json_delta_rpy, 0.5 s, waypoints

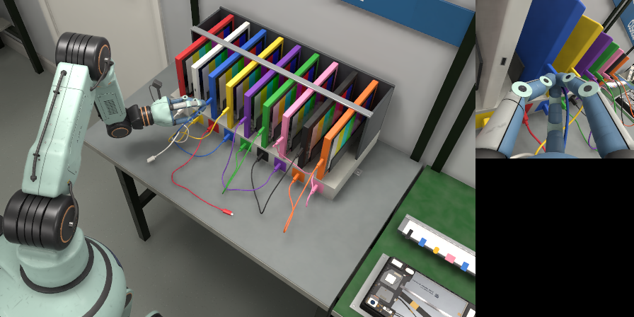R 558 72 157, 81 -59 1, -59 -81 0, 0, tips 0 -5 148, 6 4 149, -6 4 149. Base. Camera -179 -655 1205, 48 38 -79, 61 -79 -1

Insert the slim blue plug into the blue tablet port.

{"arm": {"position": {"x": -2.2, "y": -0.2, "z": 0.0}, "rotation": {"roll": 0.0, "pitch": 0.0, "yaw": -0.1}, "grip": 0.04, "thumb": {"thumb_x": 0.0, "thumb_y": 13.9, "thumb_z": -6.9}, "index": {"index_x": -16.1, "index_y": -10.2, "index_z": -9.9}, "middle": {"middle_x": 16.1, "middle_y": -10.2, "middle_z": -10.0}}, "base": {"forward": -0.3, "left": 0.0, "turn_left": 0.0}}
